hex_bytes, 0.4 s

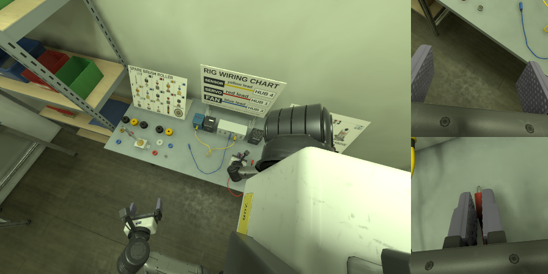R 219 921 276, 32 60 73, 91 0 -41, 10. L -234 649 -11, -13 62 78, 99 -1 17, 94. Base. Camera 962, 0 91 41, 100 0 0

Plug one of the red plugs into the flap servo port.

9E25076F98697EB7AAFFF800800800800800800000800800800
